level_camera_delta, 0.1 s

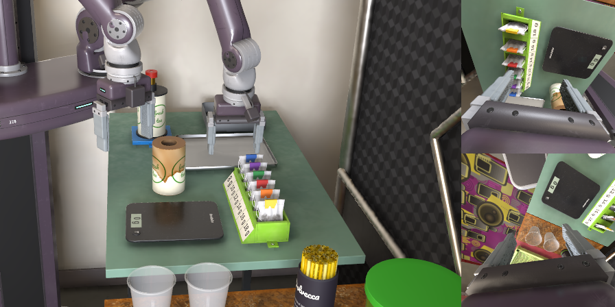R -183 512 1152, 0 100 0, 72 0 69, 94. L 35 594 1311, -2 99 14, -99 0 -16, 94. Base. Camera 793, 2 42 91, 100 -5 0

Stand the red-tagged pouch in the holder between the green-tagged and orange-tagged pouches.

done
